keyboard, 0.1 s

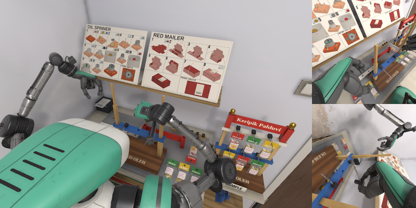R -32 500 579, 17 75 64, -93 -9 35, 6, tips 16 29 124, 16 57 125, 7 45 63, -10 42 56, -22 41 51. L -297 445 680, 26 91 -34, -61 -12 -78, 44, tips 15 -17 125, 23 -77 126, 6 -76 126, -10 -40 66, -21 -39 60. Base. Camera 841, 2 59 81, 100 -3 0

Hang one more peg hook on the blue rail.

R> a12 f17 w12 e1 l2 x6 L> x1
